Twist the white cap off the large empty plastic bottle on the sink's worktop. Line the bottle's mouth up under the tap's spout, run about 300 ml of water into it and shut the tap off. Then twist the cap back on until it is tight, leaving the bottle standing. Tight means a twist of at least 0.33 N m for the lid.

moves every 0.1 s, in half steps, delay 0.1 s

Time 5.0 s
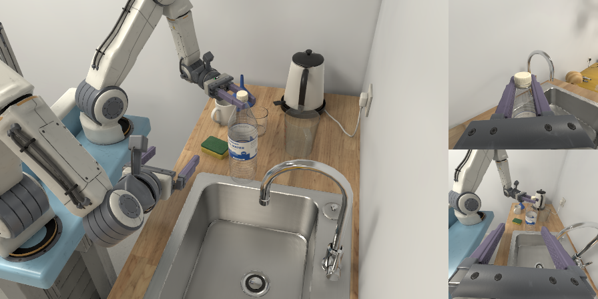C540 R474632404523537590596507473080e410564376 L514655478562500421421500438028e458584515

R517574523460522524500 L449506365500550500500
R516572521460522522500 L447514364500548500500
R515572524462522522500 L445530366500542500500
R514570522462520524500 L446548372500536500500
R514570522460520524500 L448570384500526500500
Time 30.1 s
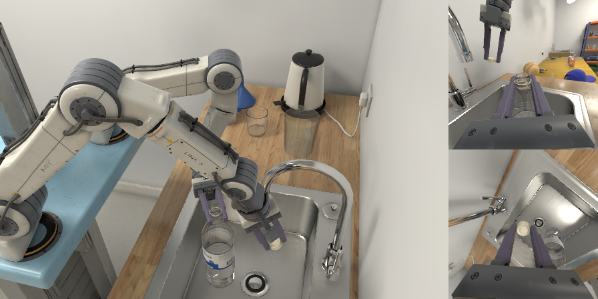C540 R524690393531594511410533471030e448582386 L491697415523500403403500477028e498627477

R423474521486452513500 L482498502
R424478529486452513500
R426482537486452513500 L496498501
R429486545486454513500
R431492554488454513500
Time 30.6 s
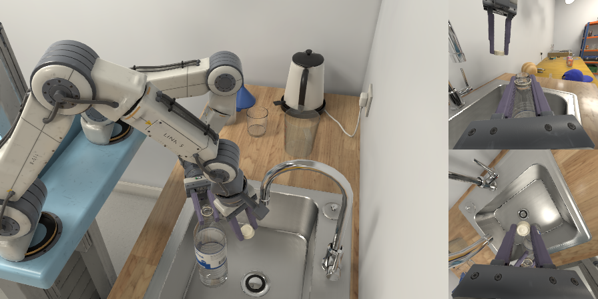C540 R508685397519598511423521439030e440576388 L487697415523500403403500477028e498629478

R433496562488452513500
R434500568488452513500
R437502572486452513500
R439502571488454513500
R444506568488458511500
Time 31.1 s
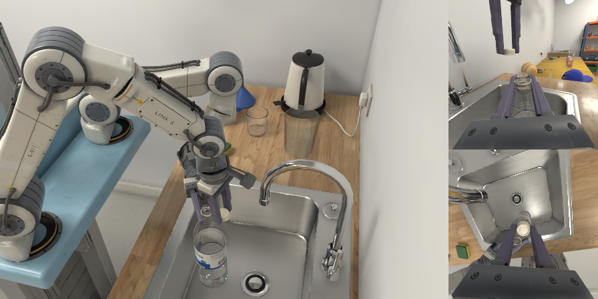C540 R495684410508600506446509416030e435573394 L487697415523500403403500477028e498629477

R452516556492466510500
R464528544493474507500
R477534527495484505500
R489534514498490502500
R495524505
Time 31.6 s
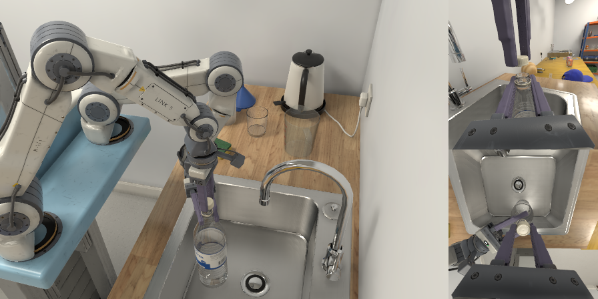C540 R486688420500600500467500406030e435574401 L487697415523500403403500477028e498629477

hold
hold
hold
hold
hold
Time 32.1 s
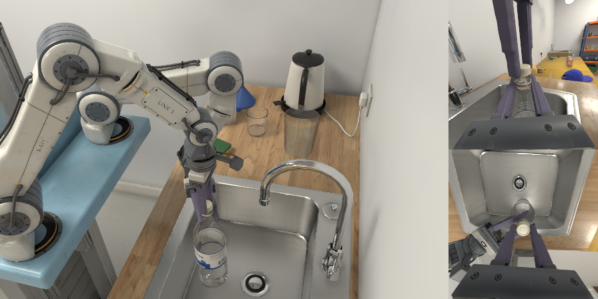C540 R485691421500600500469500405030e436575402 L487697415523500403403500477028e498629478

R500500502500502500500
hold
hold
hold
hold
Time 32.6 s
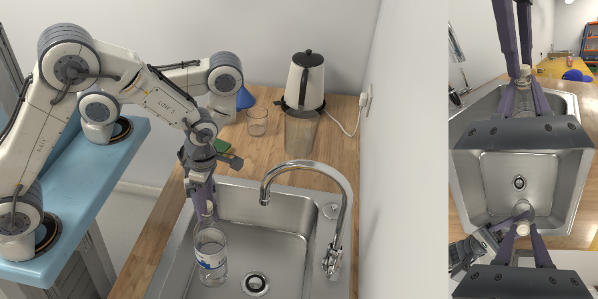C540 R485691421500600500468500405030e436576402 L487697415523500403403500477028e498629478

R498500500
hold
R498500500498498498500
R498502500
R498504500
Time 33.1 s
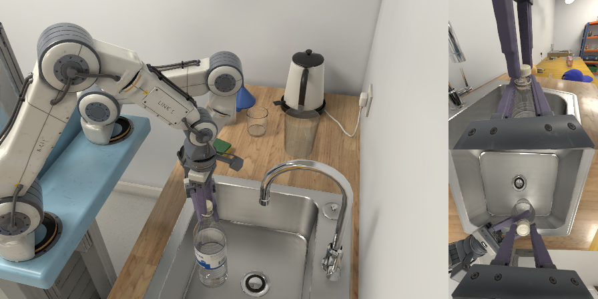C540 R485691421500600500468500405030e436576402 L487697415523500403403500477028e498629478

R500508500500500500500
R500510500
R500512500
R500512500
hold
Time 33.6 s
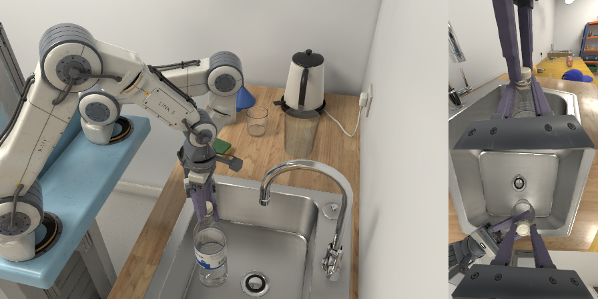C540 R485693422501600499469500405030e437576403 L487697415523500403403500477028e498629478

hold
hold
hold
R500500500500524500500 L500498500
R500502498500550500500
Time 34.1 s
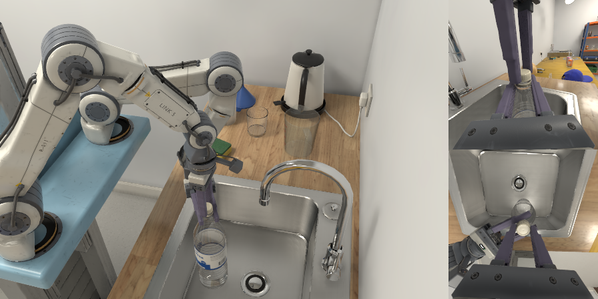C540 R485693422501600500469500405030e438576403 L487698415523500403403500477028e499629478

R500502498500588500500
R498502498500616500500
R498502498500634500500
R498502500500642500500
R498502500500646500500
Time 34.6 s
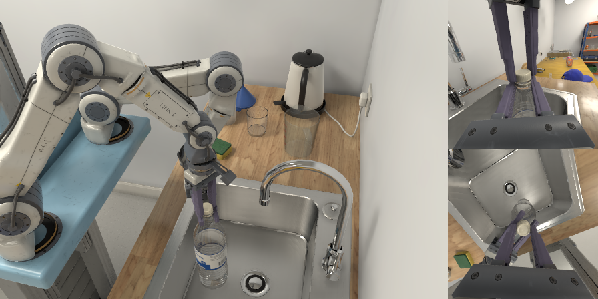C540 R485694421501600500421501438030e438576403 L487698415523500403403500477028e499629477

R498502500500646500500
R498502500500648500500
R498502498500648500500
R498502498502648502500
R498502498502646502500
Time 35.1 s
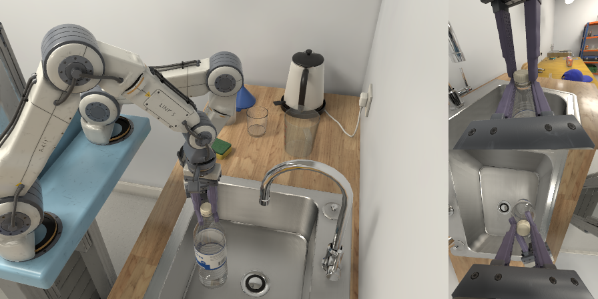C540 R485694422501600499406501535030e437576403 L487698415523500403403500477028e499629478

R498502498502646500500
R498502500500648500500 L500498500500500498500
R498502500500648500500
R498502500502648502500
R498500500502646502500
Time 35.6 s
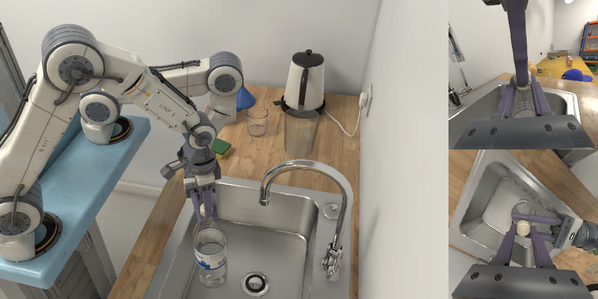C540 R485694421501600499481501598030e438577403 L486698415523500403403500477028e499629478

R498500500502648500500
R498500500502648500500
R498502500502646500500 L502498500
R500502500502640500500
R500502500502634500500
